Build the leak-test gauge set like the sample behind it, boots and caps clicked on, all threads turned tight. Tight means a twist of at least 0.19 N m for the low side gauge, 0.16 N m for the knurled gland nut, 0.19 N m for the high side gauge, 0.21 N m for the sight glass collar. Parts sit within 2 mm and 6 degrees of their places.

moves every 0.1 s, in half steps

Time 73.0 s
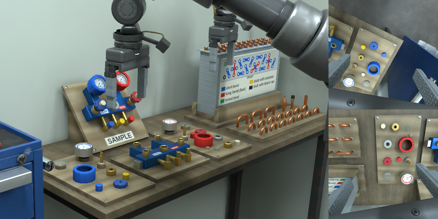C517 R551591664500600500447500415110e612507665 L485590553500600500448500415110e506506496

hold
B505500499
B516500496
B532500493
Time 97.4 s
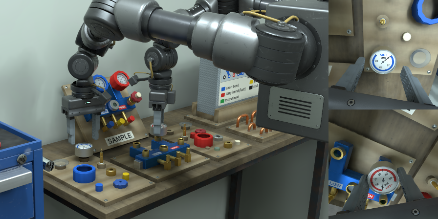C517 R504634631500600500524500597049e551539661 L452634605500600501419501441063e475538552

R502500499500612500500e502510506
R502500499500612500500e500502500
R500500500500612500500e500500500
R500500500500612500500e501504502
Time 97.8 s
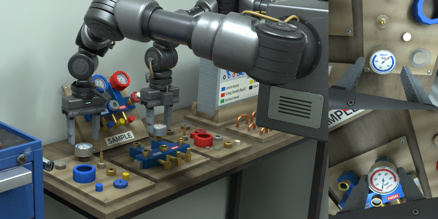C517 R504634631500600500586500551049e551541662 L452635605500600500419501441063e475538552

R500500500500612500500e500500500
R500500500500612500500e500500500
R500500500500612500500e500496500
R500500500500612500500e500502500
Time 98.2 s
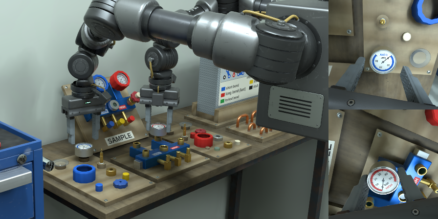C517 R504634631500600500596500473049e551541662 L452634605500600501420501441063e475538552

R500500500500610500500e500498500
R500500500500610500500e500502500
R500500500500612500500e499498498
R500500500500612500500e500504500
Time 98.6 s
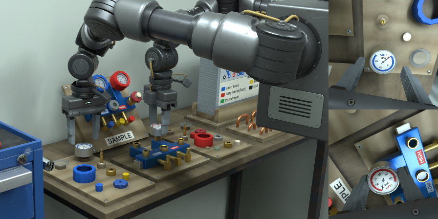C517 R504634631500600500549500413049e551541662 L452634605500600501419501441063e475538552

R500500500500612500500e500498500
R500500500500612500500
R500500500500606500500e500510500
R500500500500568500500
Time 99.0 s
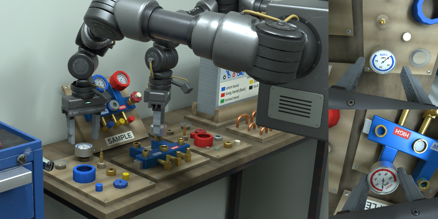C517 R504634631500600500473500404049e551542662 L452634605500600501419501441063e475538552

hold
hold
hold
R500500500500500500510
R500500500500500500507
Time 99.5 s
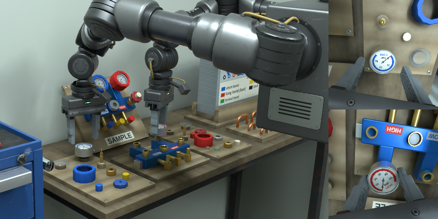C517 R504634631500600500462500408049e551542662 L452634605500600501419501441063e475538552

hold
hold
R502500499500494500500
R502498499500456500500
